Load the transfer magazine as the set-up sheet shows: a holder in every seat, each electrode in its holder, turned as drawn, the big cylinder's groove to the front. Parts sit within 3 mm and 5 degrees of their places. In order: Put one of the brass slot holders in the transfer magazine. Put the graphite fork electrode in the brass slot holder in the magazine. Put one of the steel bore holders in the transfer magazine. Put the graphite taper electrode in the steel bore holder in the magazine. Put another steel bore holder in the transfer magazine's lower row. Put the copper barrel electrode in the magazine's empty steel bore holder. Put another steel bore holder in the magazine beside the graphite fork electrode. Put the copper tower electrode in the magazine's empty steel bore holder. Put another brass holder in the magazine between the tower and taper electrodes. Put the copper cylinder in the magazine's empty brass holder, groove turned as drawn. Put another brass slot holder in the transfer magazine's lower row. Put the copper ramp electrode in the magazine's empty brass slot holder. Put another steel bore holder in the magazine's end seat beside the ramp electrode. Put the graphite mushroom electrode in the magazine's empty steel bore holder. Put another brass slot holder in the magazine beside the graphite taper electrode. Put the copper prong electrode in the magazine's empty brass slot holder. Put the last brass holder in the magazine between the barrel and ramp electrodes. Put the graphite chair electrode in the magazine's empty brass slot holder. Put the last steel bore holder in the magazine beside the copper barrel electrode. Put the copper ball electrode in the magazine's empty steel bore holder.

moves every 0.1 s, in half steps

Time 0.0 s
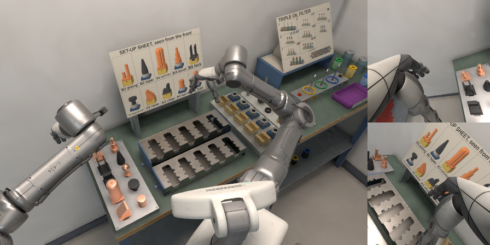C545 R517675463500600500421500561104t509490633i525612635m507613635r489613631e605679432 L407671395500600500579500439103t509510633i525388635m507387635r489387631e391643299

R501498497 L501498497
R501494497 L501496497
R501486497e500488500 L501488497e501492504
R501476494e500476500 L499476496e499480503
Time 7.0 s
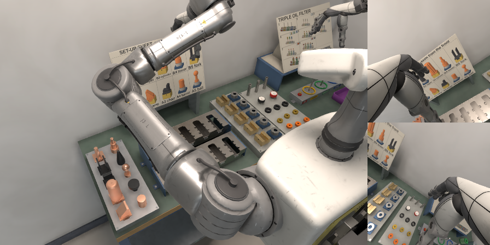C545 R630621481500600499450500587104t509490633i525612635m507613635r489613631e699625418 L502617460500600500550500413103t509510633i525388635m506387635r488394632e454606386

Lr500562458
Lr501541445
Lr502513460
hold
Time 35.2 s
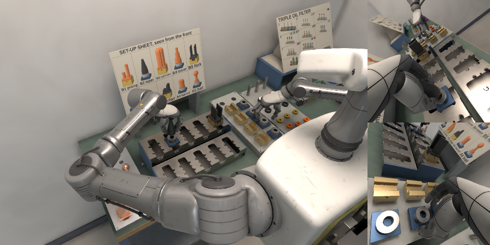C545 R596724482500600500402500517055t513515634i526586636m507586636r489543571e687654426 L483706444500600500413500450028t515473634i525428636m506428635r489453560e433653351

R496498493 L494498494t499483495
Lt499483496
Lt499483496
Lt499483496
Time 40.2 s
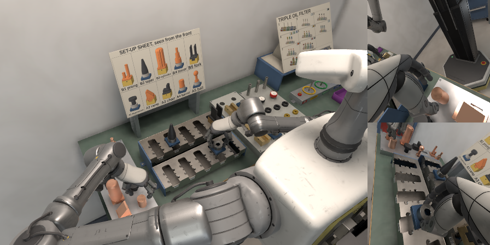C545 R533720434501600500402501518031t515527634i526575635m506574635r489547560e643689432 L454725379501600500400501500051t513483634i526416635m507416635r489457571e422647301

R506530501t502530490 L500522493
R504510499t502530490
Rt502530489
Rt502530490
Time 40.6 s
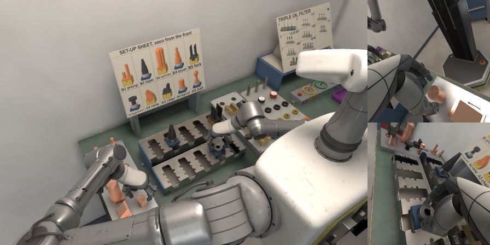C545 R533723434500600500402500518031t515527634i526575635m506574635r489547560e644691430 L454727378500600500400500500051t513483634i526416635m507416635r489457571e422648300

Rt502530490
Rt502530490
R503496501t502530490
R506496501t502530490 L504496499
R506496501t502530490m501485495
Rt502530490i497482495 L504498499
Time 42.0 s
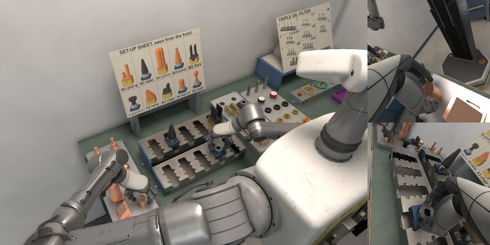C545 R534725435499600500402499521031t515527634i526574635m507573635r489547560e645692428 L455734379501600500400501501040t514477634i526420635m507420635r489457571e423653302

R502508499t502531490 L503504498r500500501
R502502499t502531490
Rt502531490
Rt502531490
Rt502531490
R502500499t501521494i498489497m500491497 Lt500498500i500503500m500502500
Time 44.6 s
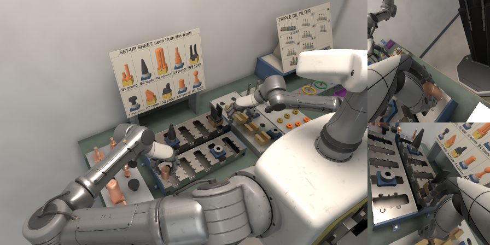C545 R561714467500600500404500528056t513515634i526587635m507587635r489544572e669670434 L481711397500600499401500484025t515471634i526430635m506429635r489454561e422650315

R542502583502504499500 L597480566502480499500t502471489
R537502586500506500500 L597482566502480499500t502471489
R533504588 L597482566502480499500t502471490
R532504589503504501500 L597482566503480501500t502471490
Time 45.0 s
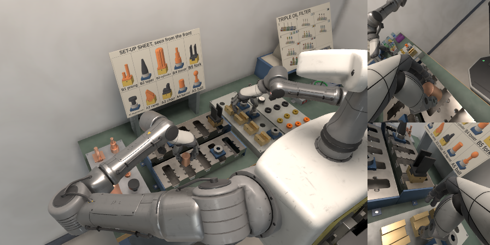C545 R569715485500600499405501531056t513515634i526587635m507587635r489544572e671663437 L501708411500600499405499470025t515471634i526430635m506429635r489453560e427658331

R529504589503504501500 L597482566503480501500t502471490
R526506588502504499500 L597482566503480501500t502471489
R523508587502504499500 L597484566502480499500t502471489
R519514585500504500500 L595488565503482498500t502471489
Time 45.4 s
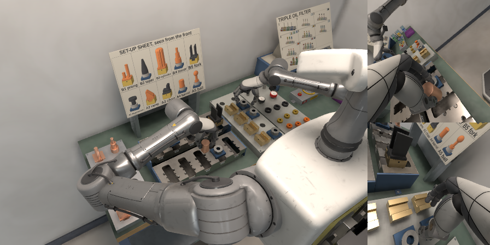C545 R574718504500600500406501533056t513515634i526587635m507587635r489544572e667660441 L520705425500600499410499457025t515471634i526430635m506429635r489453560e438665350

R516520576 L586498559503484501500t502471490
R510524560503502501500 L571510547503486501500t501471490
R505528533 L546524530t501471490
R503524512 L522528512t501471489
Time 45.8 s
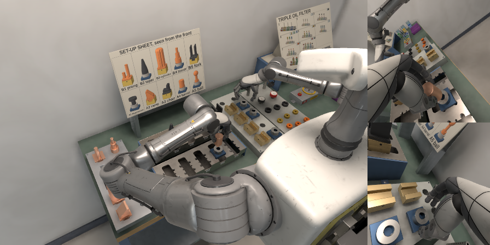C545 R576724515500600499406500534056t513515634i526587635m507587635r489544572e660661445 L533708434499600499413499450025t515471634i526430635m506429635r489453560e449670362

R499512498 L506518501t501471489
Lt501471489
Lt501471490
R501498497 Lt501471490
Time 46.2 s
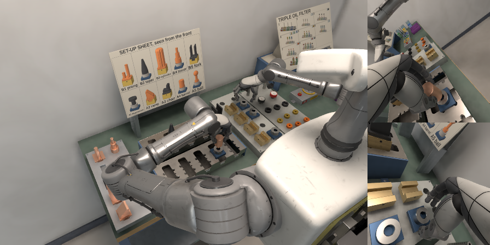C545 R576725515500600500406500534056t513515634i526587635m507587635r489544572e660662445 L534710434500600500413499450025t515471634i526430635m506429635r489453560e450672362

Lt501471490
Lt501471489
R497496495 L497496495t501471489
Lt501471489
L497496495t501471490
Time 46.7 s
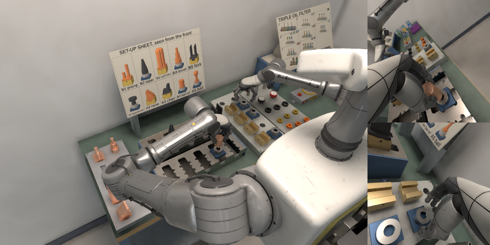C545 R576725515500600500406500534056t513515634i526587635m507587635r489544572e660663445 L533710434500600500413500450025t515471634i526430635m506429635r489453560e450672362

Lt501471490
Lt501471490
Rt500501500i499499500m500499500 Lt500471489
R499506496 L502498496502500499500t500471489
R499516496t500507500i499496500m500496499r500500499 L504500495t500471489
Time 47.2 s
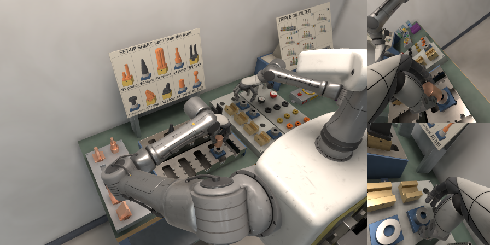C545 R576725515500600500406500534054t513515634i525586635m507586635r489544572e660663445 L533710434500600500413500450025t515471634i526430635m506429635r489453560e450672361

R499524496499502498500t500502500i500498500m500498500 L504508495503500498500t500471489
R499522498t500504500i500498500m500498500 L502514496t500471490
R499516498500500500500t500499500i501500500m500500501 L499520496t500471490
Rr500500501 L498520497t500471490
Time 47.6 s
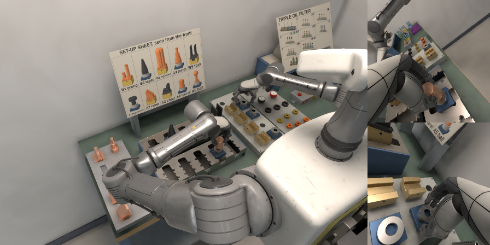C545 R576730515500600500406501535048t513519634i525583635m507583635r489544571e658665444 L534714434501600501413501450025t515471634i526430635m506429635r489453560e451674360

L499518496t500471489
L501514497t500471489
Rm500500499 Lt500471489
L498500497t500471489
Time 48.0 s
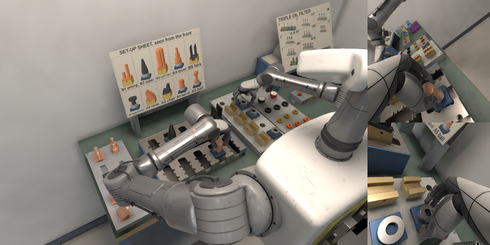C545 R576730515500600500406500535049t513518634i526584635m507584636r489544572e658665444 L534717434501600501413501450025t515471634i526430635m506429635r489453560e452676359

Lt500471490
Lt500471490
Ri500499500 L501500497t499474492i498514496m500513495
Rt501504500i500496500m500496500 Lt499488497i499506498m500506498
R499494496i500495500 L498498497t500499500i500499500m500499500
Rt501504500i500495500m500496500 Lt500500499
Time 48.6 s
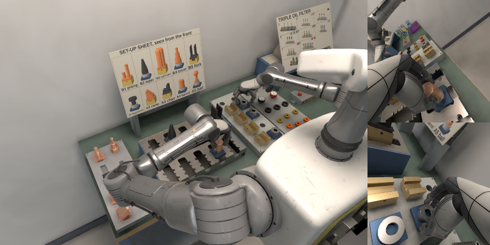C545 R576730515500600500406500535042t514521634i526579635m507580635r489544572e658665444 L534717434501600501413501450028t515472634i526428635m506427635r489453560e452676359

Rt501504500i500495500m500496500 Li500499500
Ri500495500m500496500 Lt500501500m500500499
Rt501503500i500499500m500496500 Lt500501500i500499500m500499500
Rt501503500m500496500 L501486497t499505500i500495500m500494500r500501502
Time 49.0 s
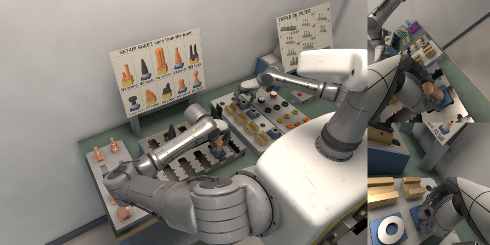C545 R576730515500600500406500535036t514525634i526577636m507576635r489544572e658665444 L534717434501600501413501450031t515474633i526426635m506425635r489453560e451676359

Rt500500501m500499500 L501470497t499508500i499490500m500490500r500502505
Rt500507499i499494499m500497499r500500499 L498450497t499507500i499491500r500501506
Rt502519495i498488497m500492497r500500497 L493434497i500495500m501496500r500501506
R501484497t503530490i498483496m500486495 L471432500500496500500r500501505
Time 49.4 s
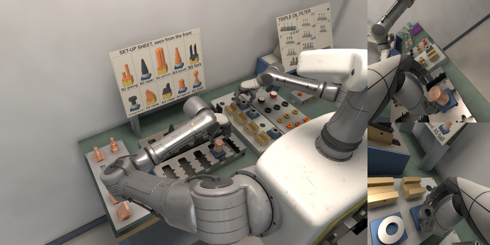C545 R576730515500600500406500535032t515527634i526575635m507575635r489544570e658665444 L533706434501600502413502450048t513481633i526417635m507416635r489455568e449672361

R499462498t502524493i498486497m500489496r500500497 L447438503498494501500r500502504
R496428498t501521494i498487497r500500497 L422448505497490499500t500500501
R492402495t502524492i498485496m499488496r500500497 L408452505499488498500t500500501
R476394492t502528490i498484495m499487495r500500497 L402460504500488500500r500500501
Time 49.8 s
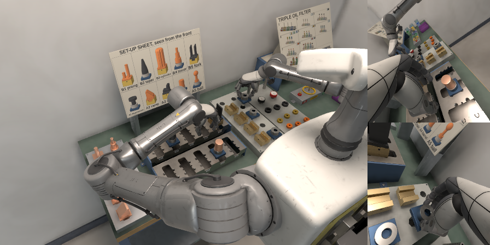C545 R575716515500600500406500535031t515527634i526575636m506574635r489544566e661660445 L517696436501600501417501444048t513481634i526417635m507416635r489457571e441663357

R451404487t502528490r500501497 L401462505500488500500
R426418479t502528490r500501497 L400464508498488501500
R411428470t502528491r500501497 L398466509498486501500
R406434461t502528491r500501497 L398468509500486500500
